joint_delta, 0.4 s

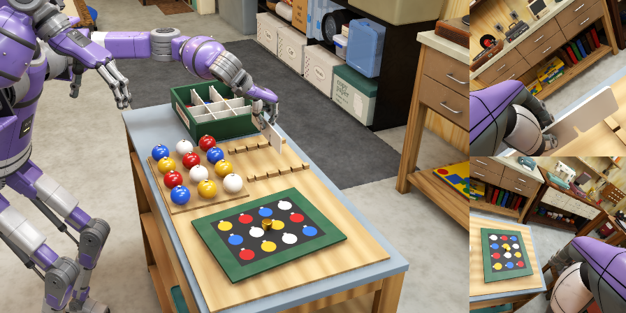R joints 137 54 -50 100 -100 113 -141, 490 -272 407, 0 0 -100, 100 0 0, 96, tips 15 -12 123, 21 106 124, 4 106 125, -13 107 122. L joints 120 25 -86 64 49 -82 76, 718 194 127, 4 2 -100, -81 -58 -4, 0, tips 15 -40 124, 24 -54 125, 6 -54 125, -10 -41 57. Torso joints 349. Base. Camera 1016 -1058 825, -26 81 -53, 96 29 -2

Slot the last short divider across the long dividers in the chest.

R497501500502500498501500 L506688508716548556396501t501489496i499505498m500505497r500500500 T502
